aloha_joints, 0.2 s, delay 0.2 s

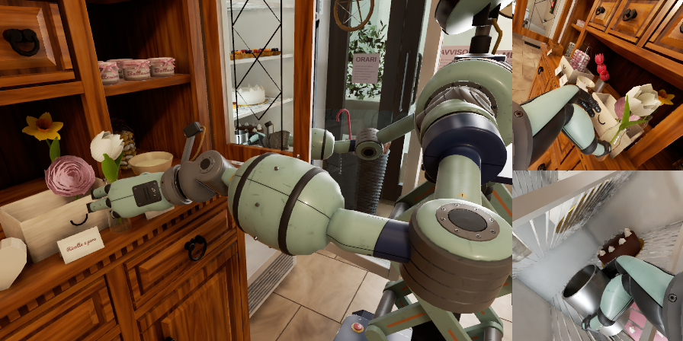R joints 48 3 -29 52 -34 -34 138, 846 -132 881, 83 47 -30, 49 -87 0, 76, tips 15 2 124, 21 92 125, 4 93 125, -13 94 122. L joints -47 74 52 106 36 -36 121, 537 621 1039, 86 -27 -43, -31 -95 -1, 58, tips 15 -10 125, 24 -83 125, 6 -83 125, -10 -40 66. Torso joints 354. Camera 22 911 1296, 54 -75 -38, -82 -57 -3
[-0.815, 1.293, 0.902, 1.853, 0.635, -0.623, 2.110, 0.60, 0.015, -0.010, 0.125, 0.024, -0.083, 0.125, 0.006, -0.083, 0.125, -0.010, -0.040, 0.066, 0.843, 0.055, -0.500, 0.904, -0.593, -0.593, 2.413, 0.79, 0.015, 0.002, 0.124, 0.021, 0.092, 0.125, 0.004, 0.093, 0.125, -0.013, 0.094, 0.122, 0.354]

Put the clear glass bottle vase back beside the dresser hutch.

[-0.815, 1.294, 0.902, 1.853, 0.635, -0.623, 2.110, 0.60, 0.015, -0.010, 0.125, 0.024, -0.083, 0.125, 0.006, -0.083, 0.125, -0.010, -0.039, 0.066, 0.843, 0.055, -0.500, 0.904, -0.594, -0.593, 2.414, 1.00, 0.015, -0.011, 0.124, 0.021, 0.103, 0.125, 0.004, 0.106, 0.126, -0.012, 0.106, 0.122, 0.354]
